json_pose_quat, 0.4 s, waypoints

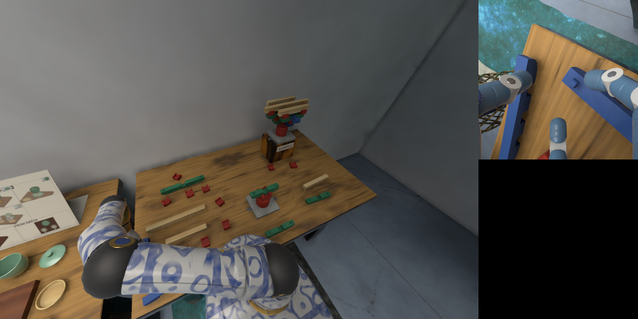R 306 423 93, -56 9 -83, 81 -14 -56, 56, tips 0 -36 147, 31 18 147, -31 18 146. Base. Head -24 45. Camera 14 118 802, 65 -29 -70, -41 -91 0
{"arm": {"position": [0.306, 0.423, 0.093], "rotation": [0.225, -0.731, -0.615, 0.191], "gripper": 0.056, "thumb": [0.000, -0.036, 0.147], "index": [0.031, 0.018, 0.147], "middle": [-0.031, 0.018, 0.146]}, "base": [0.000, 0.000, 0.000], "head": [-0.422, 0.782]}

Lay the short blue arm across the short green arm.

{"arm": {"position": [0.303, 0.423, 0.065], "gripper": 0.043, "thumb": [0.000, -0.027, 0.147], "index": [0.024, 0.014, 0.147], "middle": [-0.024, 0.014, 0.146]}}
